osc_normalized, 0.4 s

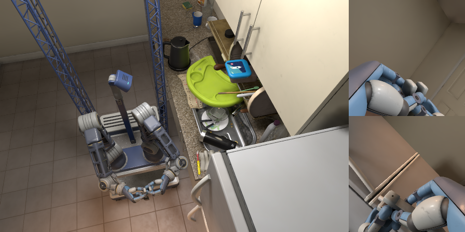R 585 61 1071, -3 99 15, 100 2 4, 0, tips 15 32 104, 14 47 105, 5 36 54, -8 34 50. L 584 71 1084, 4 -100 4, -99 -4 -14, 0, tips 20 -31 102, 14 -45 101, 5 -28 72, -8 -26 86. Camera 938 139 2238, -53 11 -84, 22 98 -1

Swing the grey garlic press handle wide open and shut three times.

[0.000, 0.000, 0.000, -0.006, 0.000, -0.005, 1.00, 0.000, 0.000, 0.000, 0.000, 0.000, 0.000, 0.000, 0.008, -0.006, 0.000, 0.006, -0.009, 0.000, 0.000, 0.000, 0.000, 0.000, 0.000, 0.47, -0.037, 0.095, 0.015, -0.010, -0.136, 0.025, 0.000, -0.034, -0.068, 0.000, -0.024, -0.175]
